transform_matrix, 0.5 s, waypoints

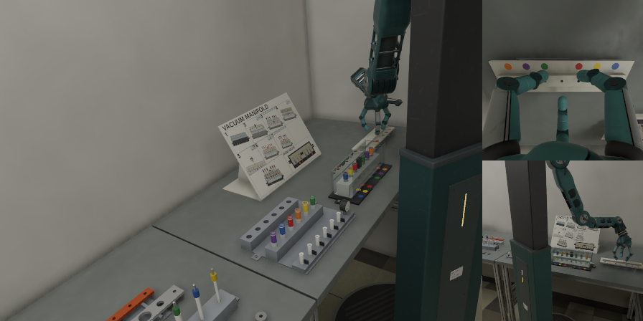R 443 -241 70, 0 0 -100, 3 100 0, 54, tips 0 -35 152, 31 18 152, -31 18 152. Base. Camera -742 759 674, 87 -28 -41, -37 -92 -15
matrix: -1.000 0.029 0.001 0.443 0.029 1.000 0.004 -0.241 -0.001 0.004 -1.000 0.070; gripper: 0.054; thumb: 0.000 -0.035 0.152; index: 0.031 0.018 0.152; middle: -0.031 0.018 0.152
base: 0.000 0.000 0.000

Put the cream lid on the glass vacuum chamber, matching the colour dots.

matrix: -1.000 0.021 0.001 0.444 0.021 1.000 0.003 -0.243 -0.001 0.003 -1.000 0.042; thumb: 0.000 -0.036 0.152; index: 0.031 0.017 0.152; middle: -0.031 0.017 0.152
base: 0.000 0.000 -0.001
